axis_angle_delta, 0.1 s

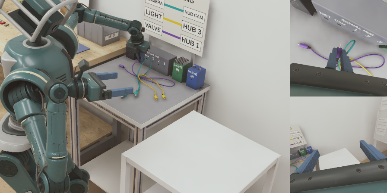R 376 -271 427, 86 50 -7, 50 -86 8, 110. L 394 600 84, 17 29 -94, 88 -47 2, 12. Base. Camera 489 -1444 1100, -3 85 -52, 100 7 6

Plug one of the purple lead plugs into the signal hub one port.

right position: 0.0 0.0 0.0
left position: 3.0 0.3 -1.9; rotation: 0.04 0.02 -1.00 10.5; gripper: 0.0
base: 0.0 0.0 0.0
